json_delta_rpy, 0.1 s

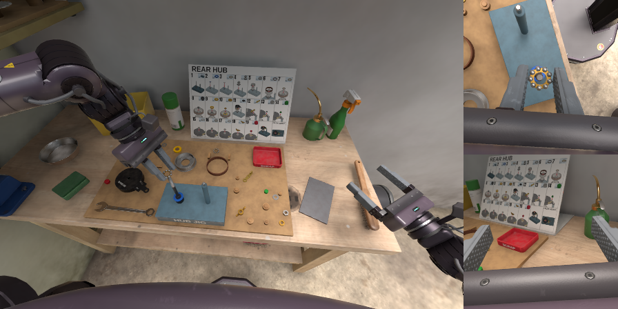R 418 -336 207, 86 52 0, 52 -86 0, 110. L 390 199 222, -17 -40 -90, -93 37 0, 27. Base. Camera 130 5 629, 63 5 -78, 8 -100 0

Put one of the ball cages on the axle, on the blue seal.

{"left": {"position": {"x": -0.1, "y": 0.2, "z": -3.3}, "grip": 0.22}}
